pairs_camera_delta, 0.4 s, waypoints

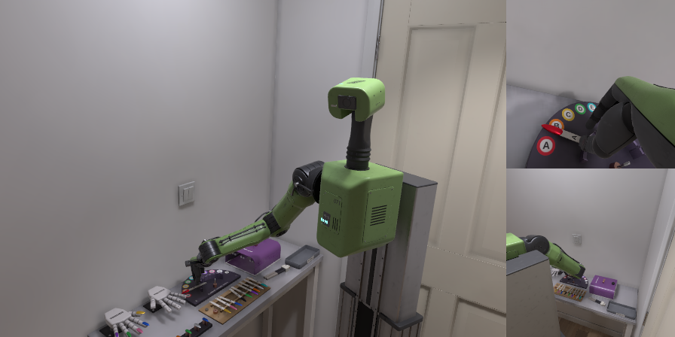R -231 452 1520, -8 94 34, -41 -34 84, 4, tips 15 33 124, 16 61 125, 7 43 74, -10 40 66. Base. Camera 902, 3 -96 -26

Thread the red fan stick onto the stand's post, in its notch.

position x=-1 y=+25 z=+8 rotation rx=-1.5 ry=+0.2 rz=-1.1 grip=-1 thumb thumb_x=+0 thumb_y=+0 thumb_z=+0 index index_x=+0 index_y=+0 index_z=+0 middle middle_x=+0 middle_y=+0 middle_z=+0 ring ring_x=+0 ring_y=+0 ring_z=-1 | base forward=+0 left=+0 turn_left=+0.0
